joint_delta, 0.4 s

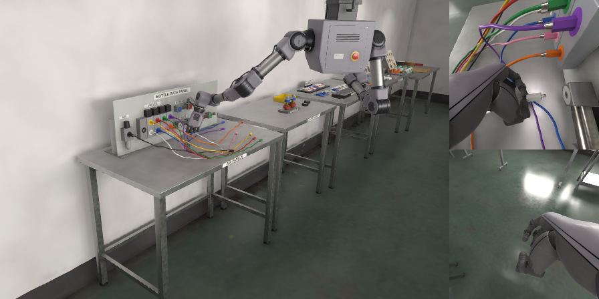R joints -23 5 136 -26 -110 138, 267 -391 217, 53 -9 -84, -64 -69 -33, 12, tips 15 28 108, 23 65 109, 5 43 74, -11 40 66, -27 38 60. L joints -4 48 63 30 -69 148, 304 734 64, 47 10 -88, 82 -42 39, 0, tips 15 -36 109, 21 -53 110, 5 -44 68, -12 -41 60, -27 -39 55. Torso joints 643. Base. Camera -1803 998 764, 91 -21 -36, -21 -98 2

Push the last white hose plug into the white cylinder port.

R500500500500500500499t500500500i500500500m500500500r500500500l500500500 L520496481492499487501t501495498i499505497m500500499r500499499l500500499 B500500500
